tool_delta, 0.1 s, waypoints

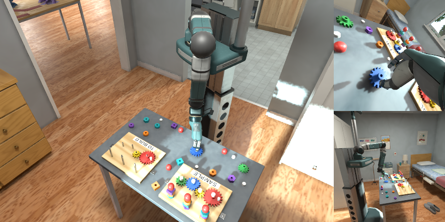R 141 963 791, 0 100 0, -8 0 -100, 28, tips 15 17 124, 15 77 125, 7 43 74. Base. Camera 1020, -1 67 74, 100 2 0

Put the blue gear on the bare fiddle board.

R501500500500500500501t500500500i500501500m500500500 B500500501
